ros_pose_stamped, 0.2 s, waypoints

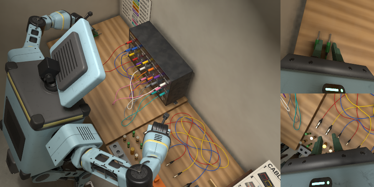R 474 -306 175, 26 27 -93, 70 -71 -1, 30. L 577 635 44, 57 1 -82, 1 -100 -1, 29. Base. Camera 10 -743 1519, 32 43 -84, 84 -53 5
right_pose: {position: {x: 0.4739, y: -0.3056, z: 0.1754}, orientation: {x: -0.908, y: -0.372, z: -0.174, w: 0.079}}
right_gripper: {position: 0.0298}
left_pose: {position: {x: 0.5772, y: 0.6350, z: 0.0437}, orientation: {x: -0.953, y: -0.002, z: -0.302, w: 0.005}}
left_gripper: {position: 0.0288}
base: {forward: 0.0000, left: 0.0000, turn_left: 0.000}

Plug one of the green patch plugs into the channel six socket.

right_pose: {position: {x: 0.4737, y: -0.3055, z: 0.1756}, orientation: {x: -0.910, y: -0.370, z: -0.173, w: 0.077}}
right_gripper: {position: 0.0291}
left_pose: {position: {x: 0.5732, y: 0.6316, z: 0.0383}, orientation: {x: -0.940, y: 0.002, z: -0.342, w: 0.004}}
left_gripper: {position: 0.0274}
base: {forward: 0.0000, left: -0.0001, turn_left: 0.000}
